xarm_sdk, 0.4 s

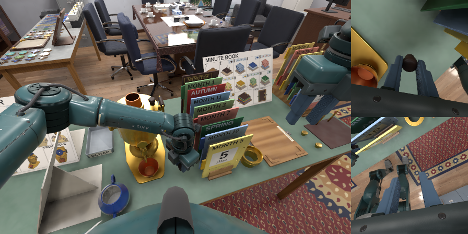R 341 -259 382, 0 0 -100, 1 -100 0, 32. L 395 -21 84, 1 -1 -100, -77 -64 0, 23. Base. Head 0 45. Camera 111 0 610, 71 0 -70, 0 -100 0
right.set_servo_cartesian([340.6, -259.4, 381.5, -179.9, 0.1, 0.4])
right.set_gripper_position(249)
left.set_servo_cartesian([394.9, -20.6, 84.2, -179.8, -0.8, -50.6])
left.set_gripper_position(178)
base.move(0.0, 0.0, 0.0)
head.move(0.0, 44.7)

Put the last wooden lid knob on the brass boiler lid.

left.set_servo_cartesian([395.0, -15.1, 94.4, -180.2, -0.5, -49.3])
left.set_gripper_position(3)
base.move(0.0, 0.2, 0.0)
head.move(0.2, 44.7)
